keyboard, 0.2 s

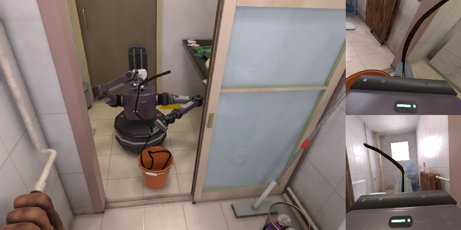R -186 646 1244, 15 -33 -93, -99 1 -16, 4. L -118 1066 1307, -68 18 -71, -72 -36 60, 4. Camera 1556, 2 56 83, 100 -4 0

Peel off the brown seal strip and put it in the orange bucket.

R> d1 f15 s14 q1 j2 x3 L> d29 f3 s8 i4 q5 j4 x3
